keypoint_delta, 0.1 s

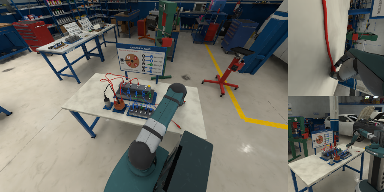R 416 815 713, 72 68 13, -17 0 98, 3, tips 15 34 125, 16 61 125, 7 44 67. Base. Head -57 46. Camera 1627, 0 71 70, 100 0 0

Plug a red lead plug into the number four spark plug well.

R500502500500500504501500496t502518494i503484494m500501499
